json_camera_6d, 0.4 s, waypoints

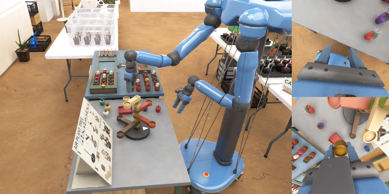R -96 -58 1493, -2 84 54, -38 49 -78, 42. L 211 81 1565, -42 83 36, -34 -51 79, 57. Base. Camera 989, 2 -85 -53
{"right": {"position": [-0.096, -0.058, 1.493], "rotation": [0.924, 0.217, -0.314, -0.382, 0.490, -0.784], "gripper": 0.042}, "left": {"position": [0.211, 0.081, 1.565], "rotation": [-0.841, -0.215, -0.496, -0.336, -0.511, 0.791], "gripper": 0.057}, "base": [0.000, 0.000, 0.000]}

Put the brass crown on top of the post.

{"right": {"position": [-0.074, -0.055, 1.405], "rotation": [0.995, -0.036, 0.098, 0.102, 0.532, -0.840], "gripper": 0.030}, "left": {"position": [0.211, 0.081, 1.565], "rotation": [-0.841, -0.216, -0.496, -0.335, -0.512, 0.791], "gripper": 0.057}, "base": [0.000, 0.000, 0.000]}
